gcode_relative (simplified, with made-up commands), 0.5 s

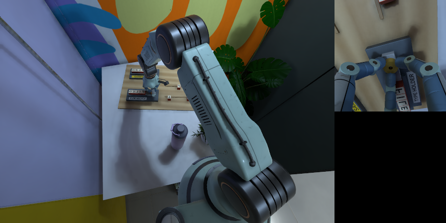R 550 176 805, 0 -1 -100, -51 86 0, 19, tips 0 -17 146, 15 9 146, -15 10 146. Base. Head -12 63. Camera 31 196 1545, 44 -9 -89, -21 -98 0

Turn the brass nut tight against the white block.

G91 G1 X-0.2 Y0.0 Z-0.7 A0.1 B-0.4 C-64.2 S4.1
M100 (thumb) 0.0 -1.0 0.5
